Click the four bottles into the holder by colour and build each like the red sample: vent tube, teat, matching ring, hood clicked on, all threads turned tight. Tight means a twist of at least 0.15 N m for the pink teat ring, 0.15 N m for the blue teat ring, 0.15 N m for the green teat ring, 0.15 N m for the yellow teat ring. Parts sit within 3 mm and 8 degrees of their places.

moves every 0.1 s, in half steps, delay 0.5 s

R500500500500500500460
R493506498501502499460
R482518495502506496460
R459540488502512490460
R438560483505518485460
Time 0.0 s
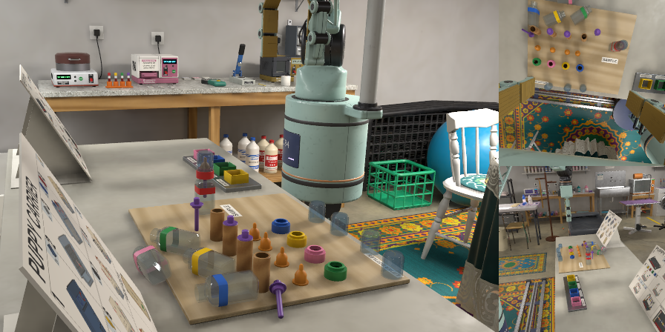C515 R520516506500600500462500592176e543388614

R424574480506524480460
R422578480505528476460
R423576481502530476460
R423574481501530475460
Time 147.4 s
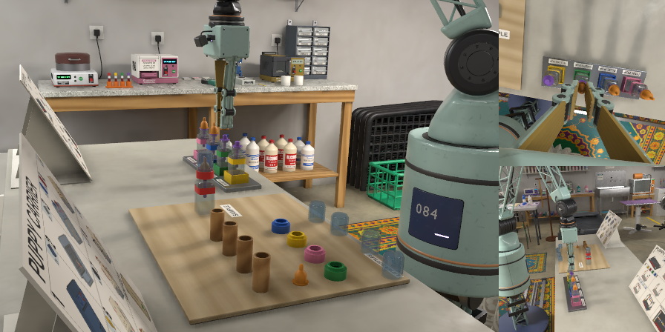C515 R486562602499600500457499590015e547378582

R500516500
R500518500
R500514500
hold
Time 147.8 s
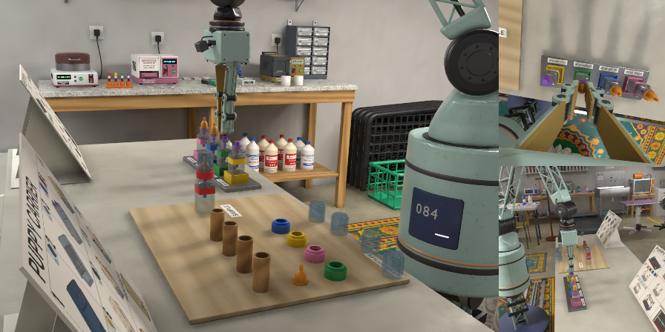C515 R486565602500600500457500590015e544379583

hold
R500500500502500500515
hold
hold
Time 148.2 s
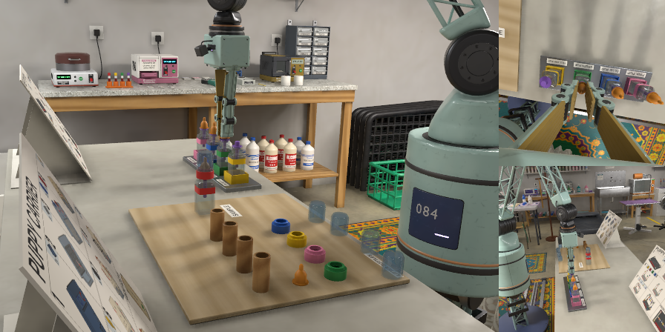C515 R486568602500600499457501590017e542381584

hold
hold
hold
R500498500
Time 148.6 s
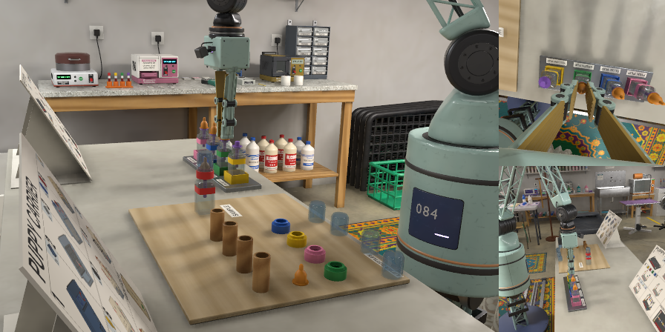C515 R486568602500600500457500590021e542381584

R500484500
R500466496500500500503
R503452482
R507450462
R513462431
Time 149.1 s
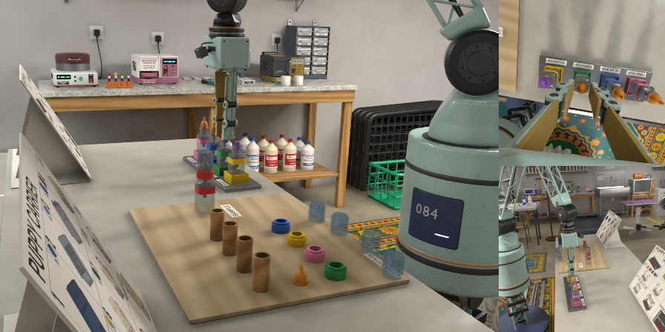C515 R486568602500600500457500590033e542381584

R517478405
R520494393498502498500
R522500393
R522506391
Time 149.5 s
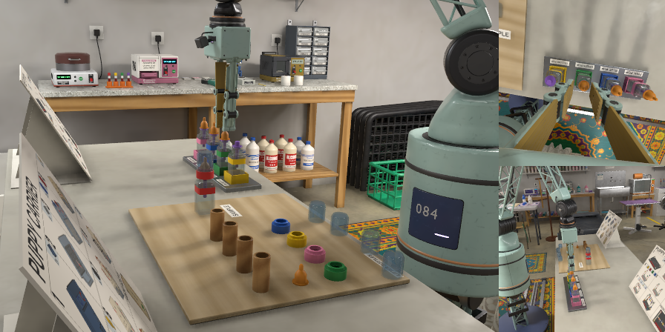C515 R487559599500600500457500590036e549376579

R521508389496500500500
R520510391
R522510393
R522512393494502498500
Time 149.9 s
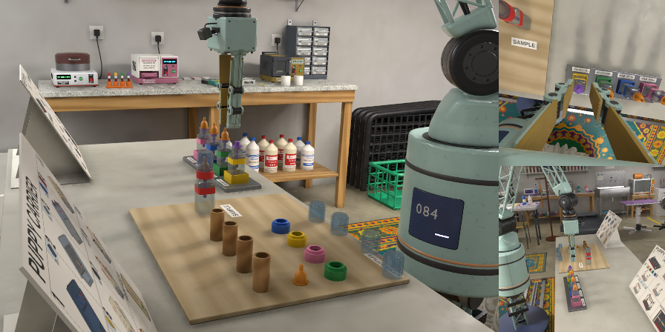C515 R492556574500600502458498591036e554372567

R520514391
R520516393
R522516393496500500500
R522516393
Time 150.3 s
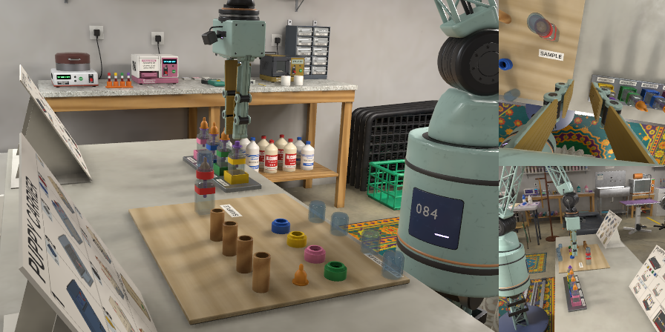C515 R496558554500600502458498591036e555371554

R520518391494502500500
R520518391
R520518391
R522518393
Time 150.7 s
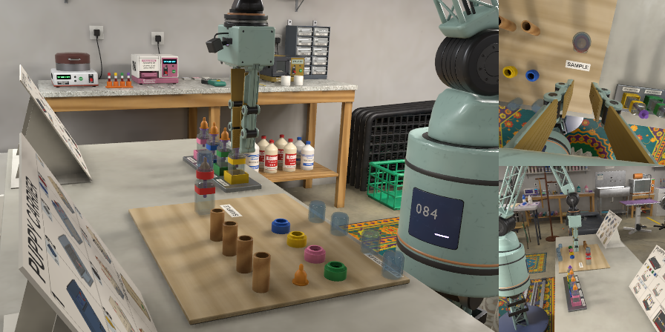C515 R500561531500600502459498591036e554372540

R522520393494502498500
R522520391
R520520391
R520520393
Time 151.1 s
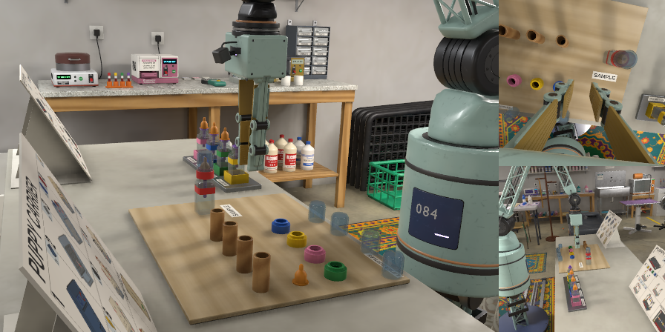C515 R505565508499600502460498592036e554374526

R520520393494502500500
R520520391
R522520391
R518520395
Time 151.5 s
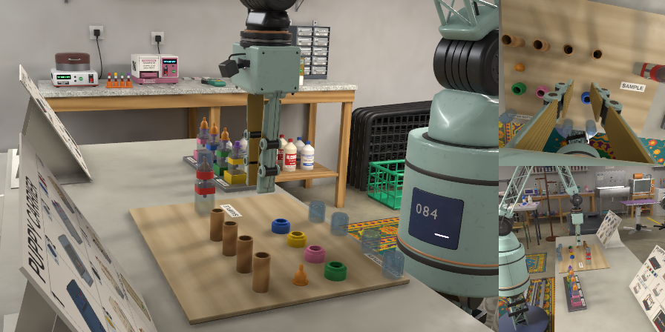C515 R509568485500600502461498592036e554378511

R517516405
R514512429
R510508453
R504504472
